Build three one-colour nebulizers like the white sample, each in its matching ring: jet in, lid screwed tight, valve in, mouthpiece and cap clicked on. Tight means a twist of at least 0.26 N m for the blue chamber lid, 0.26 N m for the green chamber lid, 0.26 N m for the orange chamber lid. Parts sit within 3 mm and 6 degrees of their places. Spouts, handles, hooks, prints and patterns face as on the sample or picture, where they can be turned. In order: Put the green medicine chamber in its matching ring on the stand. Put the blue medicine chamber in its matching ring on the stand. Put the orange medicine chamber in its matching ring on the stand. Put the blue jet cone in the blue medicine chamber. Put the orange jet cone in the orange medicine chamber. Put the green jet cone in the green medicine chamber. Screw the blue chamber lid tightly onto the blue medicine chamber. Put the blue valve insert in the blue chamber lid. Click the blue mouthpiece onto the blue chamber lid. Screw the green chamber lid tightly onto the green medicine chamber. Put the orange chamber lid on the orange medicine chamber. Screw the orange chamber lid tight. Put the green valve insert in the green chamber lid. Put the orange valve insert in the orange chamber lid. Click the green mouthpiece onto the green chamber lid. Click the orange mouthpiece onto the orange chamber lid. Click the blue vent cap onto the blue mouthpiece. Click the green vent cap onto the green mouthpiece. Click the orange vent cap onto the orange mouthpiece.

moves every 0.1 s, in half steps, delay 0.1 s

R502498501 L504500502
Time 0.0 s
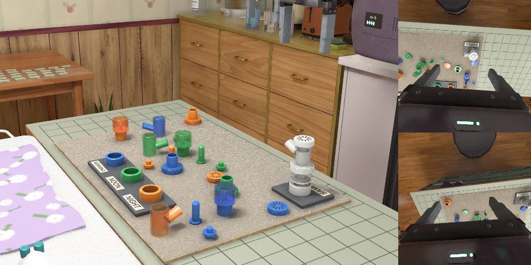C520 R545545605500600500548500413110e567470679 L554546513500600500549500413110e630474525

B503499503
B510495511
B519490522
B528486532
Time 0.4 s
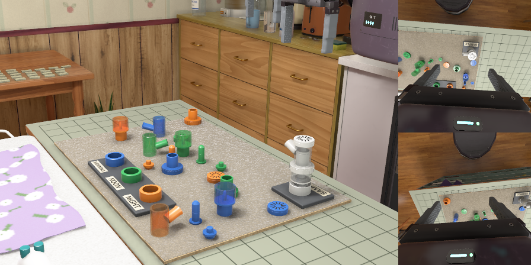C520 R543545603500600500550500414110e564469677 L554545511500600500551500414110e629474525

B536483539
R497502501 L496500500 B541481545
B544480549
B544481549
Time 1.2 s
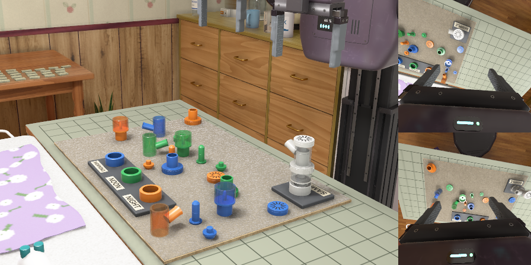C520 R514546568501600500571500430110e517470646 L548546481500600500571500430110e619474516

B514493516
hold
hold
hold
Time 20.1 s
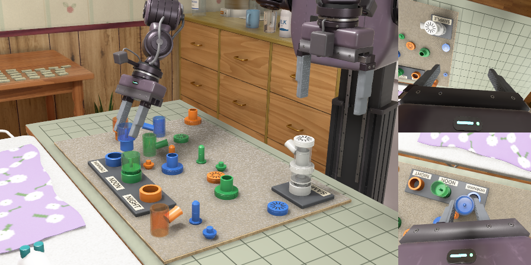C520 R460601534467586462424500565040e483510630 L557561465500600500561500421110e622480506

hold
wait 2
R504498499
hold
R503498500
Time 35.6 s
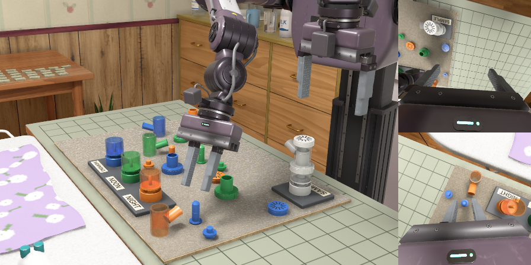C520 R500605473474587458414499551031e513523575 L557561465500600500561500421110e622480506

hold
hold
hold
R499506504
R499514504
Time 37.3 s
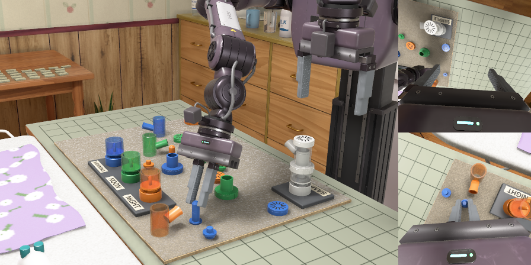C520 R500613473475587457414501551014e514528575 L557561465500600500561500421110e622480506

R500498503499500501496
hold
R500498506500500500500
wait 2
R500492503
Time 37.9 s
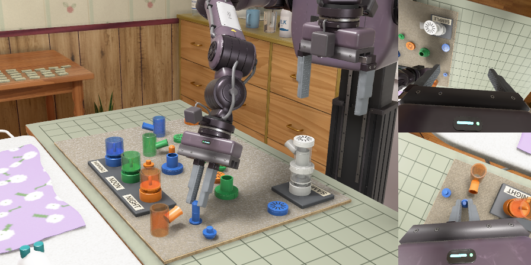C520 R500613473475587457414500551014e514528575 L557561465500600500561500421110e622480506

R499486504
R499474507
R495464511
R486454523
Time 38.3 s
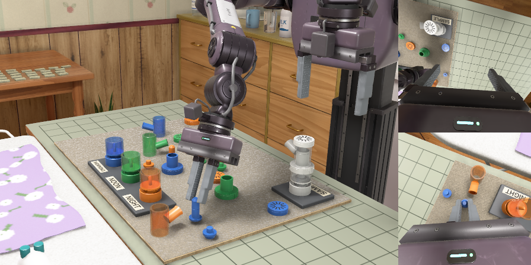C520 R500610473475587457414500551014e514527575 L557561465500600500561500421110e622480506

R478444537e467462529
R465440553e457452542
R456440566e450456555
R447446574
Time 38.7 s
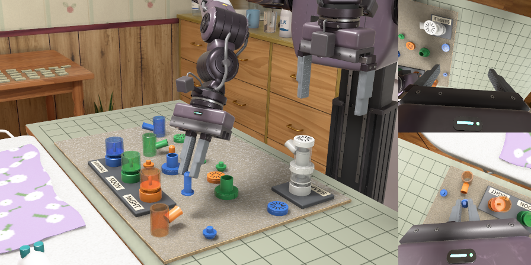C520 R495599480474586457414500551014e505518582 L557561465500600500561500421110e622480506

R445456580
R442470583
R439482586
R436492589
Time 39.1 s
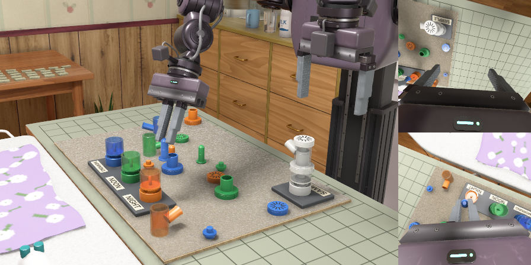C520 R483589497475586457414500551014e493511600 L557561465500600500561500421110e622480506

R436498592
R438502590
R438502590e480500578
R442502583
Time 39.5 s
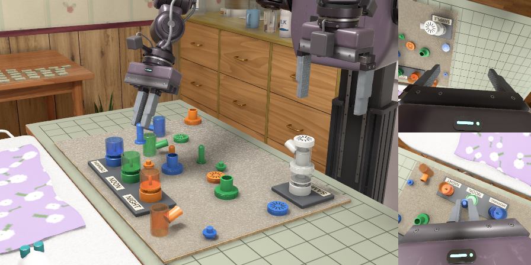C520 R469589516475586457414500551014e485511619 L557561465500600500561500421110e622480506

R450504572
R463506556
R474508539
R485508521
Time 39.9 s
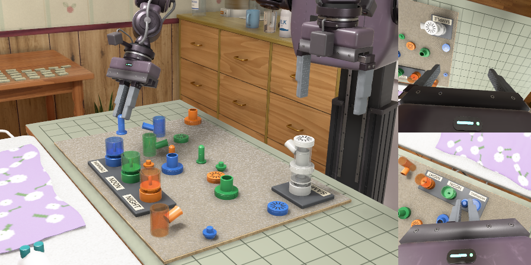C520 R458590532475587457414501551014e483512635 L557560465500600500561500421110e622480506

R496506510
hold
hold
hold
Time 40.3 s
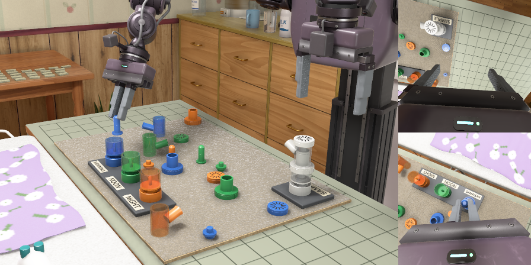C520 R455591535475587457414500551014e482513637 L557561465500600500561500421110e622480506

hold
hold
R504498499
hold
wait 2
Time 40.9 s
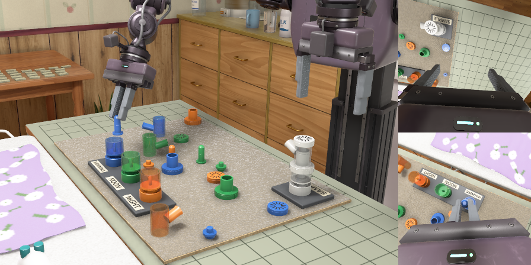C520 R456591535475587457414500551014e482513637 L557561465500600500561500421110e622480506

R497502503
R494508506
R492514509
R489518509
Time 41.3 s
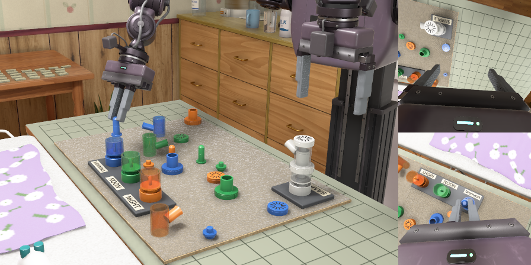C520 R455593535475587457414500551014e482513637 L557561465500600500561500421110e622480506

R493520507
R500520503
R503518503
R504516501
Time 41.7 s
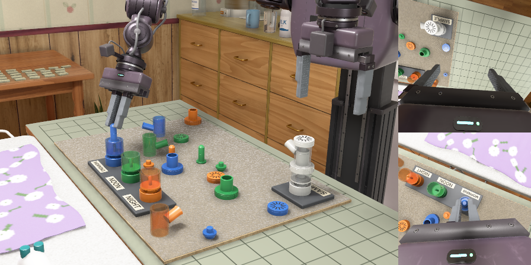C520 R453597536475587457414501551014e482515637 L557561465500600500561500421110e622480506

R503518500
R501518501
R501516501
R503512500
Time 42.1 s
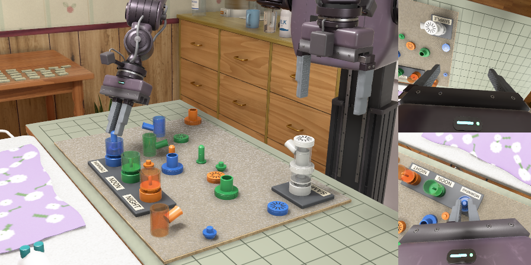C520 R453602536475587457414500551014e482517637 L557561465500600500561500421110e622480506

hold
hold
hold
R501498501500500500514
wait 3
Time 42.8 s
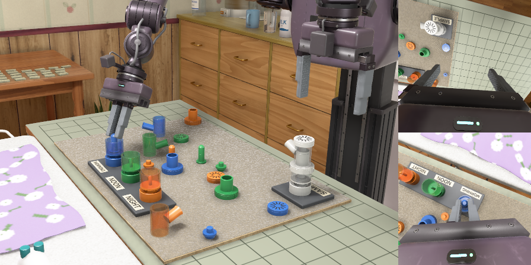C520 R453603536475587457414501551014e482517636 L557561465500600500561500421110e622480506

hold
hold
hold
R503492503
R504488501
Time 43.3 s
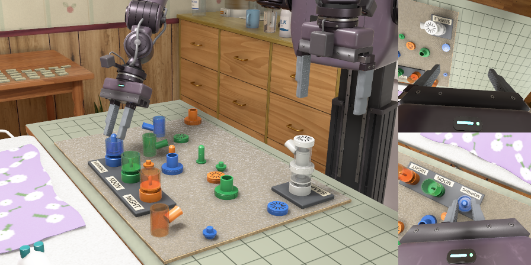C520 R453603536475587457414500551028e482517636 L557561465500600500561500421110e622480506

R510482501
R520478505503502500504
R537480511506506497500e503484491
R557488513507508496500e503484486
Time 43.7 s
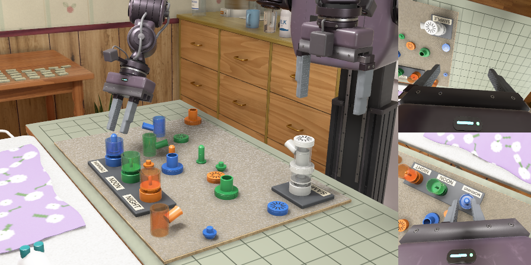C520 R456599537475587458415500552028e482516637 L556561465500600500561500421110e622480506

R578500517511512494500e503488480
R591512521513514493500e502492472
R591518521511514491500
R584522520510512493500
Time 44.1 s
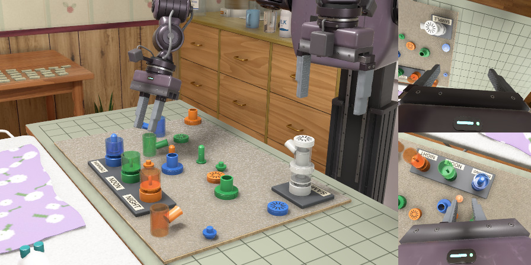C520 R473600541476591467420500560032e482513635 L557561465500600500561500421110e622480506

R567520517508510494500
R547516512506506494500
R526512508503504497500
R511510503
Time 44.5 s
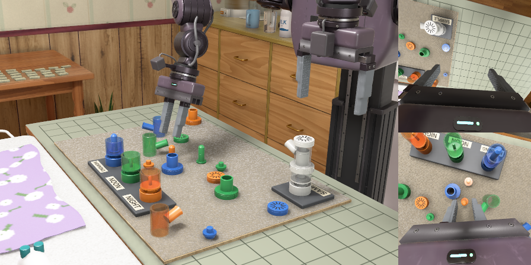C520 R485604544478594474424500565032e483514630 L557561465500600500561500421110e622480506

R504504501
hold
hold
hold
R501506501
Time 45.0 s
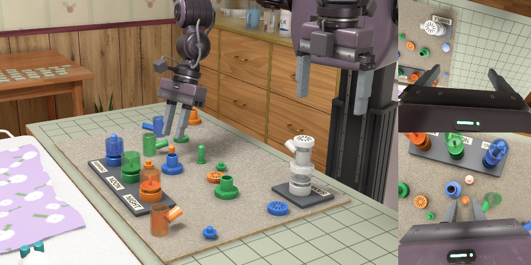C520 R486605544478594474424500565032e483514629 L557561465500600500561500421110e622480506

R500514503
R500526503
R501530501
R501526501
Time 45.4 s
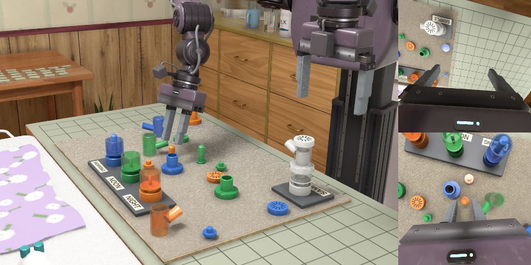C520 R486610544478594474424500565032e482516628 L557561465500600500561500421110e622480506

R501516501
hold
hold
R501498501500500500480
hold
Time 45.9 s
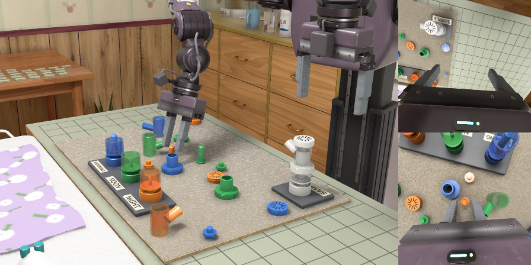C520 R486613544478594474424500565032e482518628 L557561465500600500561500421110e622480506

hold
hold
hold
hold
R501498501500500500496
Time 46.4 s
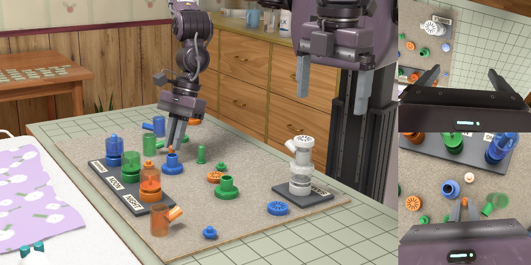C520 R486613544478594474424500565014e482518627 L557561465500600500561500421110e622480506

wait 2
R503492500
R501482501
R501470501
R501458501
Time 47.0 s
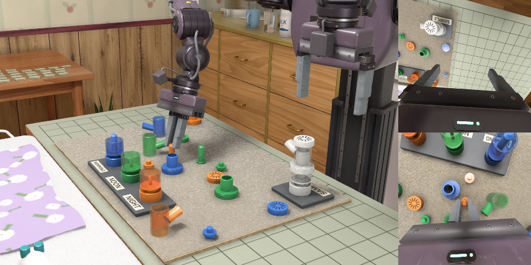C520 R486611544478594474424500565014e482517628 L557561465500600500561500421110e622480506

R501448496e506472494
R498442484
R497446460
R492454436
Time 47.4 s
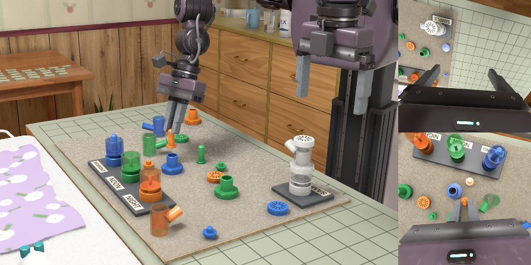C520 R486601542478594474424500565014e483512628 L557560465500600500561500421110e622480506

R487466413
R484476398
R486480394
R486480394
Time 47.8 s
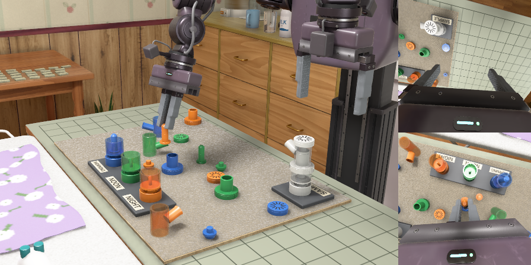C520 R482593524478594475424500565014e487509613 L557561465500600500561500421110e622480506

R486482397
R484486404
R486494422
R491502444
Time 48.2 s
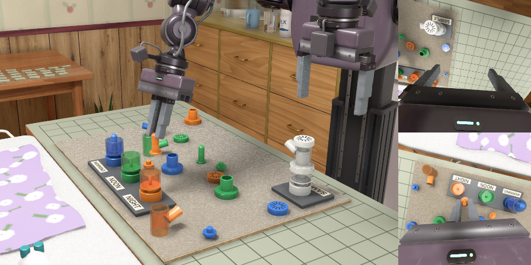C520 R479590501478594475424500565014e498511592 L557561465500600500561500421110e622480506

R495506470
R497506492
hold
R500500506
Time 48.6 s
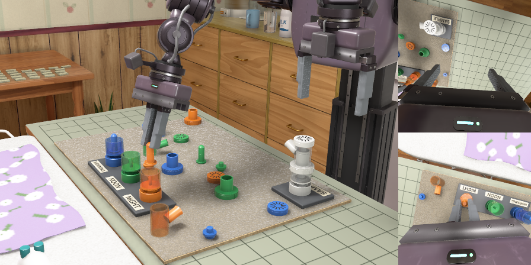C520 R478591492478594474424500565014e505514583 L557561465500600500561500421110e622480506

hold
hold
hold
hold
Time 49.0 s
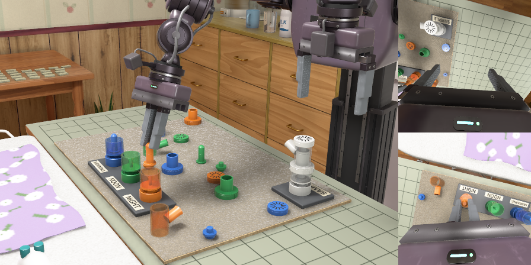C520 R478591492478594474424500565014e505514583 L557561465500600500561500421110e622480506

R499498507
R499500510
hold
R501498504
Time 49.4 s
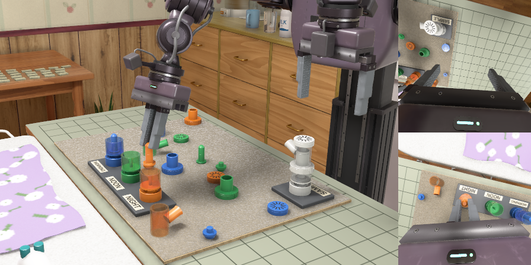C520 R477591493478594474424500565014e505514584 L557561465500600500561500421110e622480506

hold
hold
R501508504
R503516506
